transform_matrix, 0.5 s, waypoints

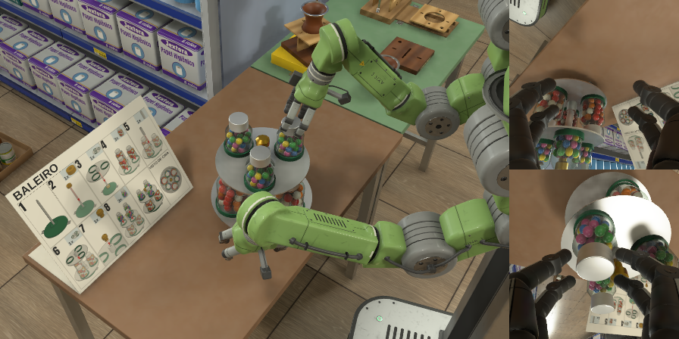R 486 -96 288, 34 4 -94, -12 99 0, 50, tips 19 -33 146, 18 33 146, -18 33 147, -18 -32 146. L 485 220 203, 22 -38 -90, 86 50 0, 90, tips 18 53 147, 18 -53 147, -18 -53 147, -18 52 147. Base. Camera 263 888 1197, 21 -65 -73, -95 -31 0
right matrix: -0.935 -0.115 0.335 0.486 -0.108 0.993 0.040 -0.096 -0.338 0.002 -0.941 0.288; gripper: 0.050; thumb: 0.019 -0.033 0.146; index: 0.018 0.033 0.146; middle: -0.018 0.033 0.147; ring: -0.018 -0.032 0.146
left matrix: -0.453 0.865 0.217 0.485 0.777 0.502 -0.379 0.220 -0.437 -0.003 -0.899 0.203; gripper: 0.090; thumb: 0.018 0.053 0.147; index: 0.018 -0.053 0.147; middle: -0.018 -0.053 0.147; ring: -0.018 0.052 0.147
base: 0.000 0.000 0.000

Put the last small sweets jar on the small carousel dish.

right matrix: -0.943 -0.132 0.307 0.491 -0.124 0.991 0.044 -0.158 -0.310 0.004 -0.951 0.325; gripper: 0.090; thumb: 0.019 -0.053 0.146; index: 0.018 0.053 0.147; middle: -0.018 0.053 0.146; ring: -0.018 -0.053 0.147
left matrix: -0.452 0.865 0.218 0.485 0.777 0.502 -0.379 0.220 -0.437 -0.002 -0.899 0.203; ring: -0.018 0.053 0.147
